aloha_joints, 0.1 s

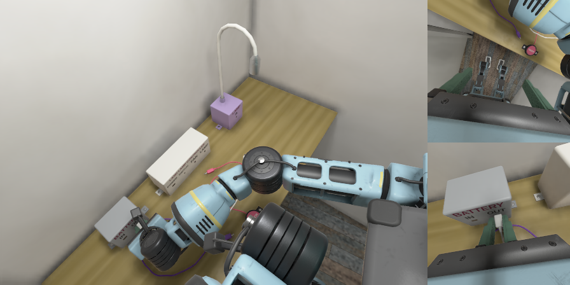R joints 108 -1 -96 64 -142 75 88, 688 12 877, 70 -16 -70, -22 -98 0, 17. L joints 144 13 -83 112 119 -92 101, 320 -9 1104, 0 0 -100, 0 -100 0, 110. Torso joints 401. Base. Camera 344 60 1582, 32 -49 -81, -89 -44 -8
[2.519, 0.224, -1.445, 1.955, 2.085, -1.601, 1.768, 1.00, 1.880, -0.013, -1.679, 1.110, -2.486, 1.305, 1.541, 0.15, 0.401, 0.000, 0.000, 0.000]

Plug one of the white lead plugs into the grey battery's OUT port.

[2.515, 0.226, -1.448, 1.949, 2.082, -1.602, 1.760, 1.00, 1.878, -0.018, -1.681, 1.077, -2.505, 1.276, 1.538, 0.00, 0.401, 0.000, 0.000, 0.000]
